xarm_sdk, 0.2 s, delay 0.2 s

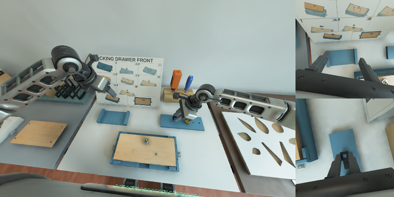R 406 -123 56, 0 34 -94, 100 0 0, 21. L 426 234 196, 33 -10 -94, -29 -96 0, 80. Base. Camera 118 7 533, 65 6 -76, 9 -100 0
right.set_servo_cartesian([405.8, -123.3, 55.8, 179.9, -20.0, 90.2])
right.set_gripper_position(161)
left.set_servo_cartesian([426.4, 233.8, 196.4, 180.0, -20.2, -16.8])
left.set_gripper_position(614)
base.move(0.0, 0.0, 0.0)

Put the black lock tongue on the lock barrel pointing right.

right.set_servo_cartesian([368.6, -92.1, 94.3, 180.1, -20.0, 90.0])
right.set_gripper_position(1)
left.set_servo_cartesian([426.3, 233.7, 196.7, 180.0, -20.2, -16.8])
